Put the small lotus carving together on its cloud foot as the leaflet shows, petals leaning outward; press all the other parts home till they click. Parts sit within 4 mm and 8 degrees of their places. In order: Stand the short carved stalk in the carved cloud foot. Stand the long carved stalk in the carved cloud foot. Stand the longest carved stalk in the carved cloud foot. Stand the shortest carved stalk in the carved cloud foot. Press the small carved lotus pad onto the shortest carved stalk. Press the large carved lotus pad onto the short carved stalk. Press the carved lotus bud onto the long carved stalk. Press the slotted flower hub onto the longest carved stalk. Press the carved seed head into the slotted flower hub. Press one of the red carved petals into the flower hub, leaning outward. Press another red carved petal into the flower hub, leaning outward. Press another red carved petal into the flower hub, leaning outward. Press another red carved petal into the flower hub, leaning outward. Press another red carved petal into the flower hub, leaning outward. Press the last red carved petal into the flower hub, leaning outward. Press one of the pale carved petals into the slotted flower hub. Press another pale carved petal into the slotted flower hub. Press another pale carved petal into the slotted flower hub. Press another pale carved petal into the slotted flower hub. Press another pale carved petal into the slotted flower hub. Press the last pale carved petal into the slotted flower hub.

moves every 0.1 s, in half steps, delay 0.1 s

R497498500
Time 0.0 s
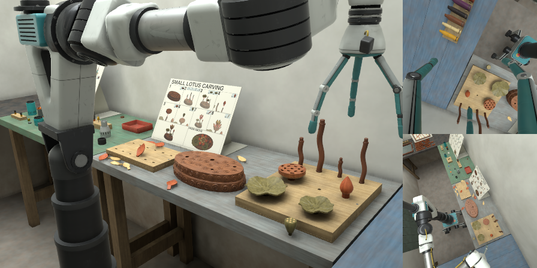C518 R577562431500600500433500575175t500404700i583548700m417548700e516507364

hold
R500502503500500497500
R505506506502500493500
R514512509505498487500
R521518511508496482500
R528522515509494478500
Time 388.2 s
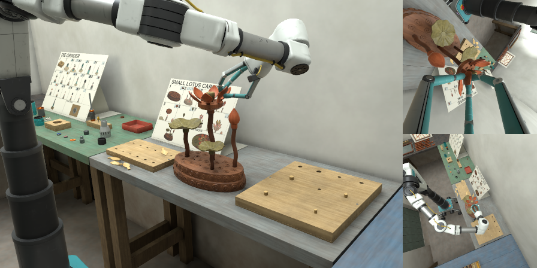C518 R515562535441556557457418537005t500480698i504499699m497498699e477506455

R493506507
R494508503
R496512498
R496512498
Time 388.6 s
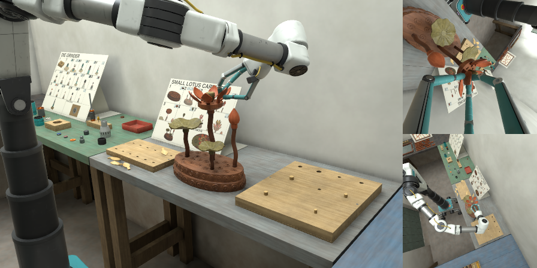C518 R515563536441557557457418537005t500480698i504499699m497498699e477507455

R496510498
hold
hold
R496498501
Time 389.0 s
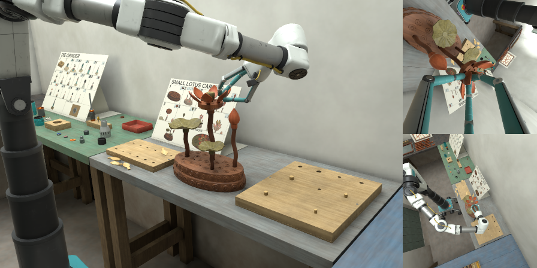C518 R515565536441557557457418537005t500480698i504499699m497498699e477507455

hold
hold
Rt500506498i486495494m514494494
R497496500t500502500i496498499m504498499
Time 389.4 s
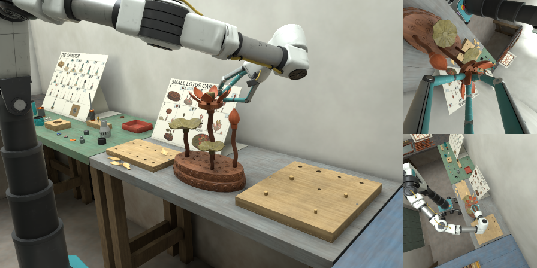C518 R515565536441557557457418537005t500480698i504499699m497498699e477507455

Rt500499500i501500500m499500500
R496496498t500499500i501501500m499501500
R496494498t500498499i502501499m499501499
R497492497t500498500m499501500
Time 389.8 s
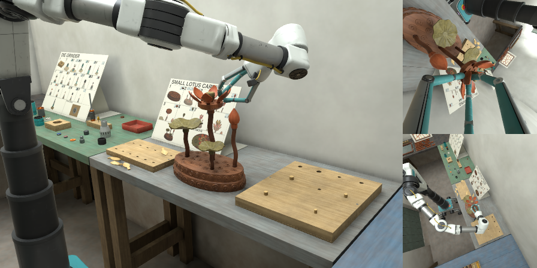C518 R515565536441557557457418537009t500478698i506499700m495499700e477507456

R502486493t500493501i506504500m494504500
R506478489t500489501i514510500m486510500
R511470485t500491501i514511500m485511500
R512466484t500497501i510508500m490509500
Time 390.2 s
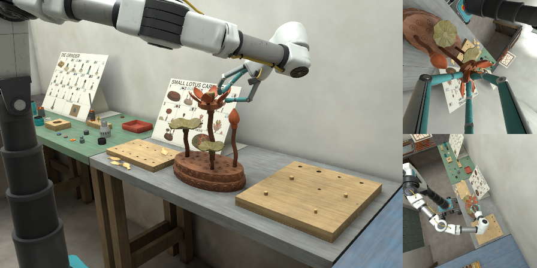C518 R516563535441557557457418537023t500471698i512504699m488504700e477507455

R512466484t500501501
R509470486t500503501
R506478489t500504500i500501500
R502484493t500504500
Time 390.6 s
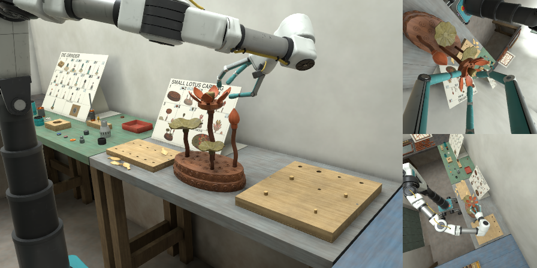C518 R519558532441557557457418537041t500469700i522512699m478513700e478505456

R499490496t500504500
Rt500503500
hold
hold
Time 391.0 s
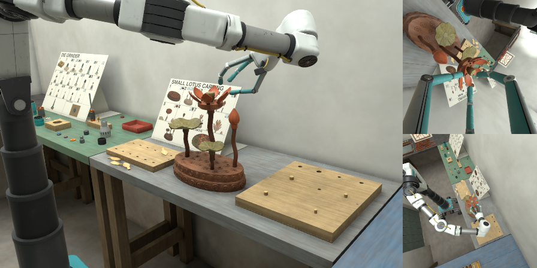C518 R519557531441557557457418537038t500474700i522512699m478513700e478505456

R493490501500498497500t500498500i503502500m497501500
R491482505502496496500t500492500i507504500m492504500
R481468515505490485500t500490500i509505500m491505500
R468462527511482474500
